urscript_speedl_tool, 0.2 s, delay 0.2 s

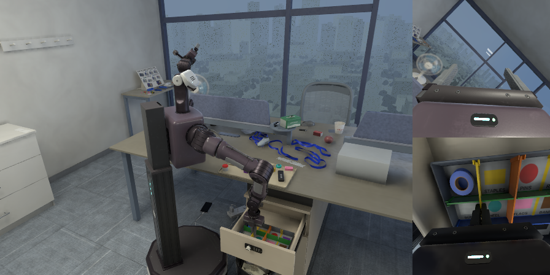R 217 1150 1319, 0 100 1, 86 0 -51, 2. L -100 180 1940, 21 -30 93, 66 -65 -36, 110. Base. Camera 1179, -2 38 93, 100 5 0

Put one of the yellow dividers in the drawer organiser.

speedl(in_tool([0.000, 0.000, 0.000, 0.00, 0.00, 0.00]), a=5) # right
rq_move(225) # right
speedl(in_tool([0.000, 0.000, 0.000, 0.00, 0.00, 0.00]), a=5) # left
rq_move(0) # left
set_base([0.000, 0.000, 0.00])
